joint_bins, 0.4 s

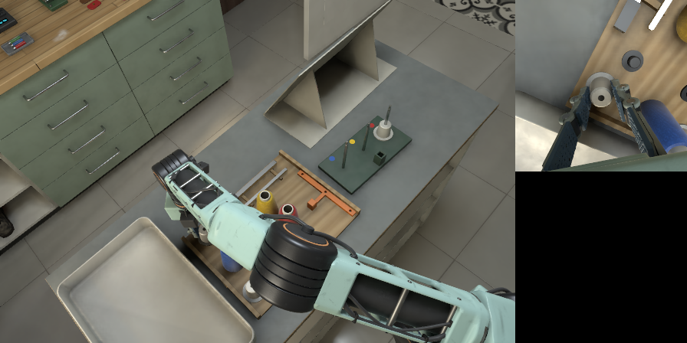R joints -38 61 -41 70 40 62 40, 627 171 46, 0 -1 -100, -71 -70 0, 35. Torso joints 398. Base. Camera 176 304 968, 44 -31 -84, -69 -71 -9

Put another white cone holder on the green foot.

127 121 126 127 124 135 130 44 128 128 128 128
